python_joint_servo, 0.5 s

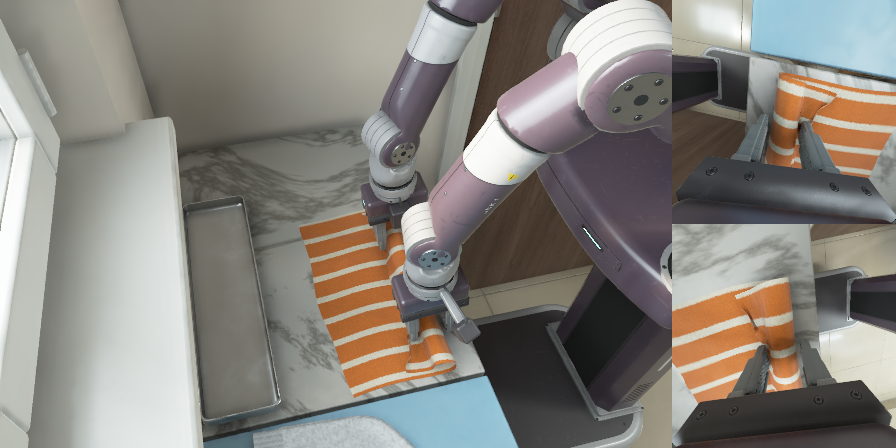R joints -17 30 25 101 4 31 -76, 389 -79 26, -13 0 -99, -99 1 13, 44. L joints -15 33 19 105 4 30 -78, 391 95 26, -13 0 -99, 99 0 -13, 44. Torso joints 657. Base. Camera 624 479 771, -15 -62 -77, -97 23 0
right.servo_j([-0.299, 0.523, 0.434, 1.763, 0.075, 0.541, -1.332])
right.gripper.move(0.044)
left.servo_j([-0.256, 0.577, 0.328, 1.841, 0.065, 0.518, -1.369])
left.gripper.move(0.044)
torso.move(0.657)
base.move(0.000, 0.000, 0.000)

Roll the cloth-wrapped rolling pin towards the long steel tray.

right.servo_j([-0.340, 0.296, 0.483, 1.959, -0.094, 0.340, -1.136])
right.gripper.move(0.031)
left.servo_j([-0.361, 0.369, 0.368, 2.019, -0.101, 0.318, -1.110])
left.gripper.move(0.033)
